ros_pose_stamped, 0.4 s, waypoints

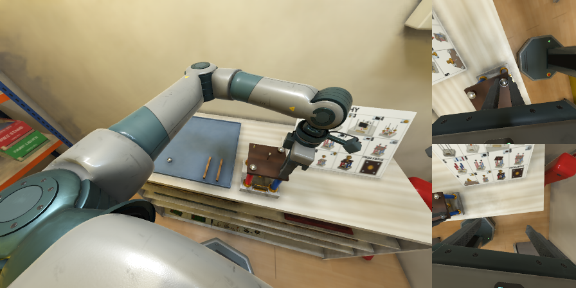R 527 -372 355, 0 0 -100, 0 -100 0, 128. L 460 -53 170, 0 0 -100, -100 -1 0, 23. Head 28 49. Camera 125 34 608, 58 31 -75, 47 -88 0
right_pose: {position: {x: 0.5271, y: -0.3725, z: 0.3550}, orientation: {x: -1.000, y: 0.000, z: 0.001, w: 0.000}}
right_gripper: {position: 0.1280}
left_pose: {position: {x: 0.4602, y: -0.0533, z: 0.1696}, orientation: {x: -0.711, y: 0.703, z: -0.001, w: 0.001}}
left_gripper: {position: 0.0233}
head: {pan: 0.485, tilt: 0.850}

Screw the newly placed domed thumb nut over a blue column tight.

right_pose: {position: {x: 0.5271, y: -0.3725, z: 0.3551}, orientation: {x: -1.000, y: 0.001, z: 0.001, w: 0.000}}
left_pose: {position: {x: 0.4598, y: -0.0532, z: 0.1697}, orientation: {x: -0.890, y: 0.455, z: 0.000, w: 0.001}}
left_gripper: {position: 0.0343}
